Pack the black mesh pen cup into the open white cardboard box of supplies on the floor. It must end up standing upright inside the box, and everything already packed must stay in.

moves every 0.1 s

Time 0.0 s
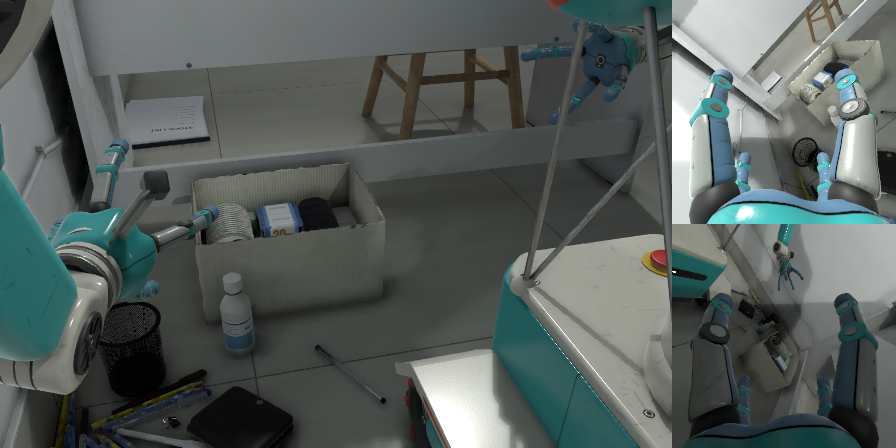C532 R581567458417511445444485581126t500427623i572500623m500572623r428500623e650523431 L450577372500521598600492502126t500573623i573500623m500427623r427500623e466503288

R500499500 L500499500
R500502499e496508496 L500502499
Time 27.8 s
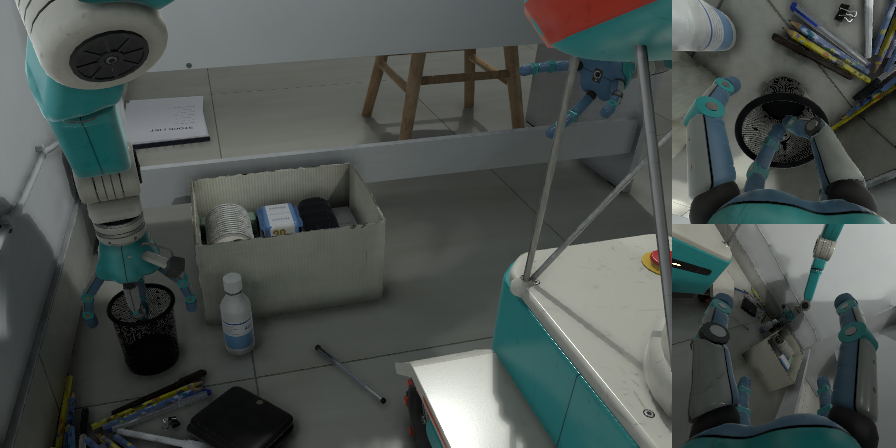C532 R581573458417511445444485581126t500427623i572500623m500572623r428500623e645535425 L430633406500600499523499403000t500507623i564500623m500493624r437500623e453524365

Li491500502
Li491500501r509500501
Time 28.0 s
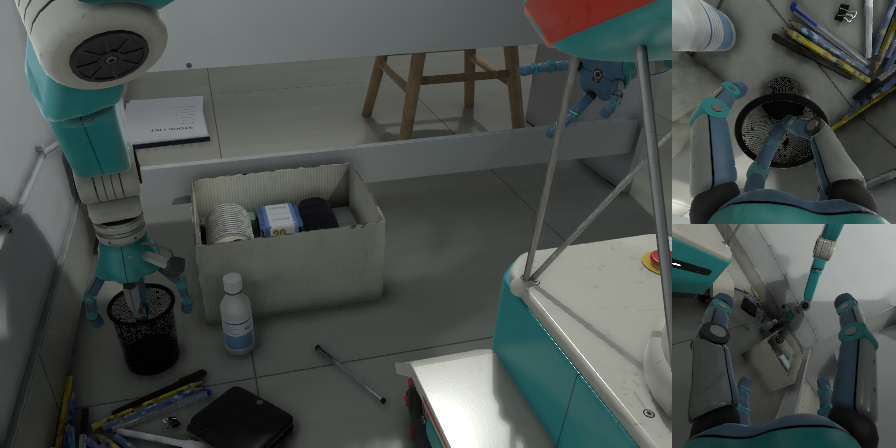C532 R581573458417511445444485581126t500427623i572500623m500572623r428500623e645535425 L430633406500600499523499403000t500507623i557500625m500493624r443500625e453524365

Li491500501r509500501
Li491500501r509500501
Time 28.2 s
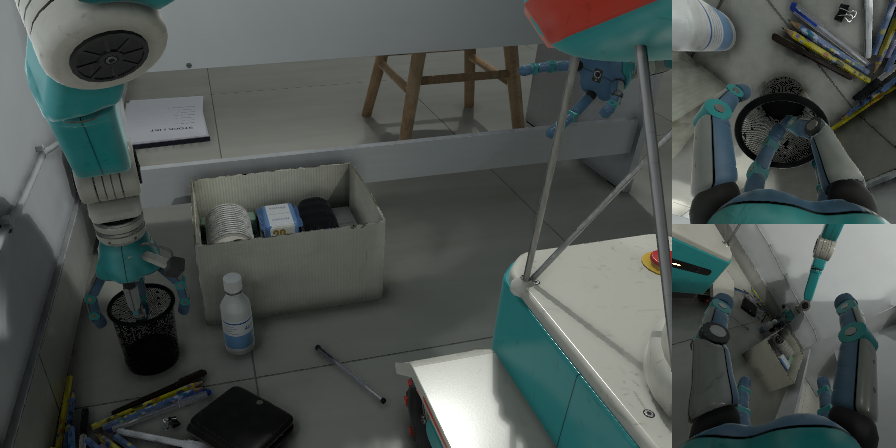C532 R581573458417511445444485581126t500427623i572500623m500572623r428500623e645535425 L430633406500600499523499403000t500507623i552500625m500493624r448500625e453524365

Li491500500r509500500
Li491500500r509500500
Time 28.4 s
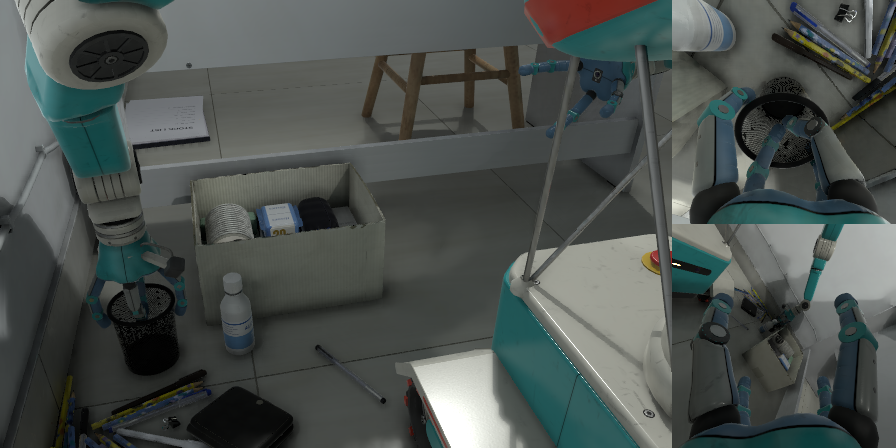C532 R581573458417511445444485581126t500427623i572500623m500572623r428500623e645535425 L430633406500600499523499403000t500507623i547500626m500493624r453500626e453524365

Li493500500r507500500
Li492500500r508500500
Li491500500r508500500
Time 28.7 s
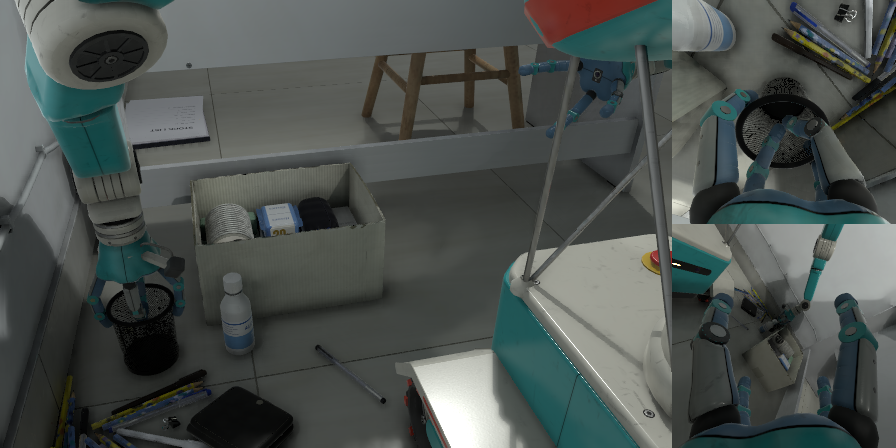C532 R581573458417511445444485581126t500427623i572500623m500572623r428500623e645535425 L430633406500600499523499403000t500507623i545500626m500493624r456500626e453524365

Lr508500499
L500497500i492500499
L500487501
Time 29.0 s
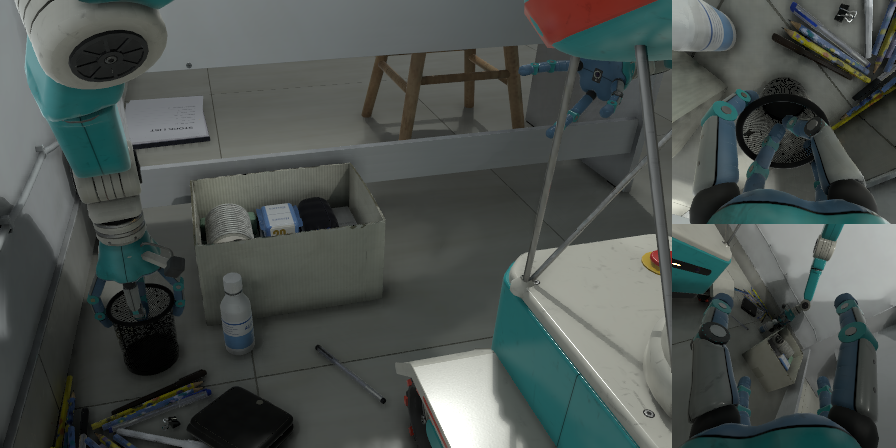C532 R581573458417511445444485581126t500427623i572500623m500572623r428500623e645535425 L430633406500600499523499403000t500507623i544500626m500493624r456500626e452524365

L501475501
L502461501
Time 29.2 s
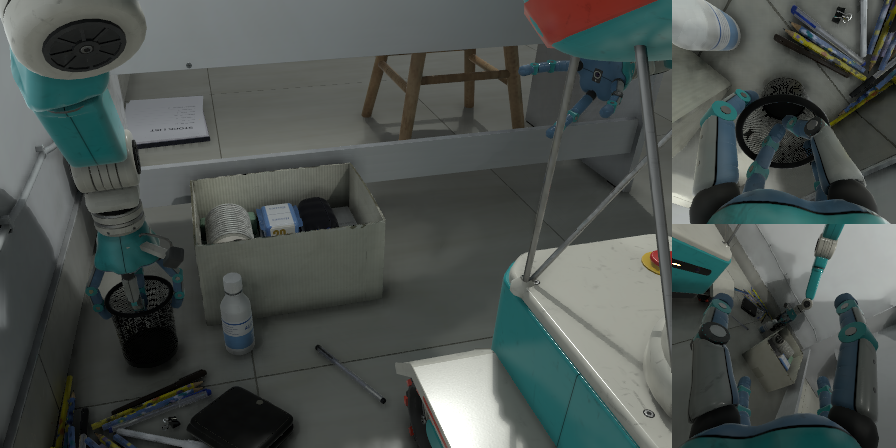C532 R581573458417511445444485581126t500427623i572500623m500572623r428500623e645535425 L431628406500600499523499403000t500507623i544500626m500493624r456500626e448520362

L505452502
L506446504e473459487
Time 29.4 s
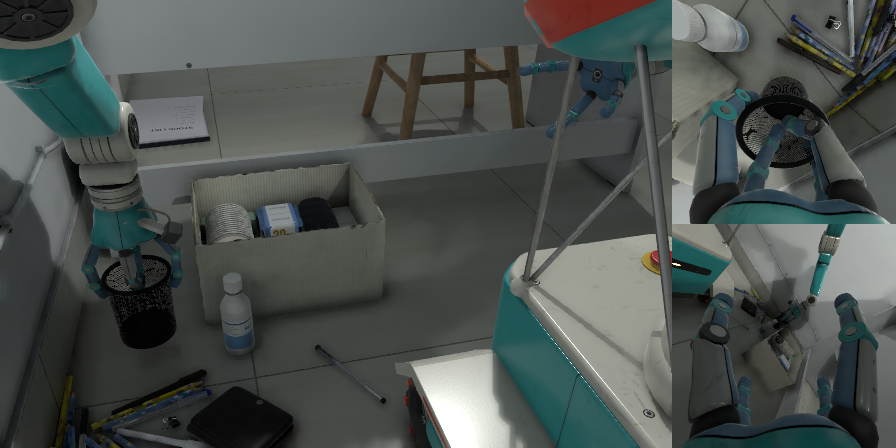C532 R581573458417511445444485581126t500427623i572500623m500572623r428500623e645535425 L432618407500600500523500403000t500507623i544500626m500493624r456500626e442513358

L508446505500500500500
L510448507
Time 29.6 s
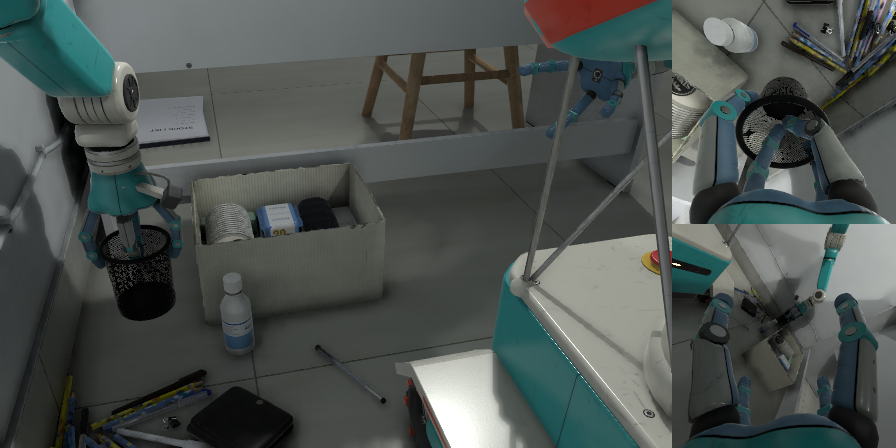C532 R581573458417511445444485581126t500427623i572500623m500572623r428500623e645535425 L433607408500600500523500403000t500507623i544500626m500493624r456500626e437504356

L513450509
L521460515
